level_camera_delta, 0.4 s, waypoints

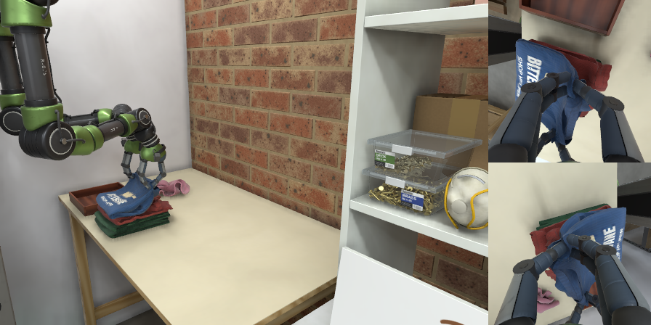R -343 427 1240, -16 98 -12, -86 -20 -47, 0, tips 0 -13 144, 12 4 147, -12 5 147. L -437 427 1357, -15 98 -13, 64 20 74, 1, tips 0 11 145, 12 -7 148, -12 -7 146. Base. Camera 587, 0 27 96, 100 0 0

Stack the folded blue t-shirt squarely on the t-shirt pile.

R521539515497500503499t500530481i500474484m500475485 L520540514497500504499t500470481i500527485m500523488 B500500500
